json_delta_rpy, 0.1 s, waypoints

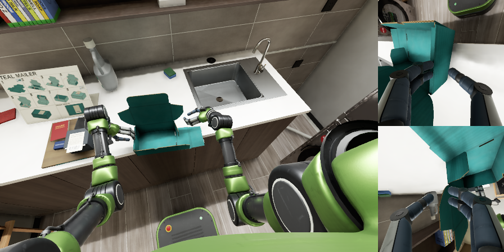R 614 -152 1029, 47 70 -54, -80 59 7, 28, tips 0 -23 146, 12 22 147, -12 21 147. L 592 183 985, -6 -57 -82, 9 81 -58, 28, tips 0 23 145, 12 -23 147, -12 -23 147. Base. Camera 102 -18 1742, 53 -14 -84, -26 -97 0

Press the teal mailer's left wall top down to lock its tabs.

{"right": {"position": {"x": -0.1, "y": -0.2, "z": -0.2}, "rotation": {"roll": -0.1, "pitch": 0.2, "yaw": -0.3}, "thumb": {"thumb_x": 0.0, "thumb_y": -0.3, "thumb_z": 0.1}, "index": {"index_x": 0.0, "index_y": -1.0, "index_z": -0.8}, "middle": {"middle_x": 0.0, "middle_y": 0.4, "middle_z": 0.1}}, "left": {"position": {"x": -0.7, "y": -0.4, "z": -15.4}, "rotation": {"roll": 0.2, "pitch": 0.0, "yaw": 0.2}, "grip": 0.14, "thumb": {"thumb_x": 0.0, "thumb_y": 0.3, "thumb_z": -0.7}, "index": {"index_x": 0.0, "index_y": 1.5, "index_z": -0.1}, "middle": {"middle_x": 0.0, "middle_y": 1.3, "middle_z": 0.0}}, "base": {"forward": -0.1, "left": 0.2, "turn_left": 0.0}}
